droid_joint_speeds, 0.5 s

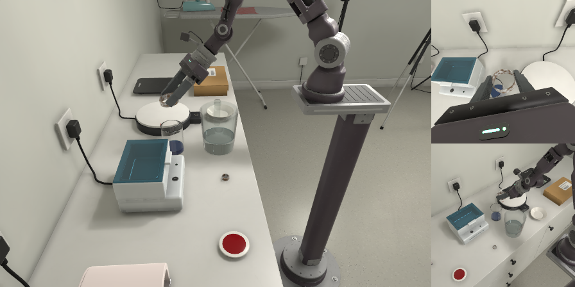R joints 34 38 37 128 5 -23 147, 587 -28 169, 68 20 -70, 28 -96 0, 56. Camera 487 798 570, -5 -82 -58, -100 6 0

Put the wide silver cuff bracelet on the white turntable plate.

[0.63, 0.62, 0.09, -0.31, -0.66, -0.18, -0.05, 0.58]
